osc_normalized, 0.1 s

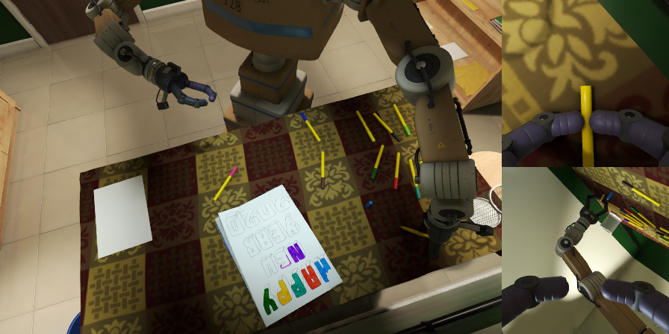R 425 59 218, 2 98 -18, -82 -8 -57, 24, tips 0 -21 130, 0 20 131. L 416 684 0, -4 33 -94, 99 10 0, 3, tips 0 11 130, 0 -8 131. Camera 753 387 734, -37 -27 -89, -48 88 -6

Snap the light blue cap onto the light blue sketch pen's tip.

[0.000, 0.000, 0.000, 0.000, 0.000, 0.000, 0.61, 0.000, 0.000, 0.000, 0.000, 0.000, 0.000, -0.001, 0.001, 0.010, 0.000, 0.000, 0.000, 1.00, 0.000, 0.000, 0.000, 0.000, 0.000, 0.000]
